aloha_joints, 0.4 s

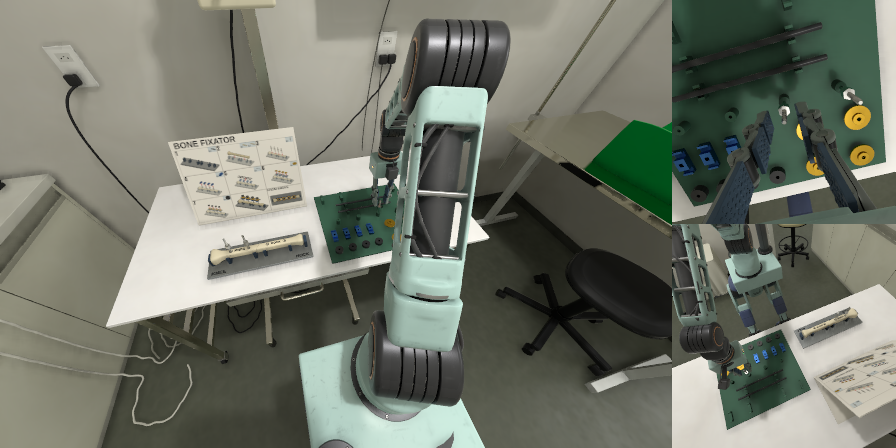R joints 21 36 1 94 -2 49 -18, 528 -193 859, 1 -3 -100, -1 -100 3, 29. Torso joints 289. Base. Camera -5 115 1421, 62 -16 -76, -26 -97 0
[0.367, 0.624, 0.013, 1.641, -0.042, 0.860, -0.323, 0.21, 0.289, 0.000, 0.000, 0.000]

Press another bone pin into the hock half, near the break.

[0.363, 0.663, 0.010, 1.672, -0.046, 0.779, -0.315, 0.21, 0.289, 0.000, 0.000, 0.000]
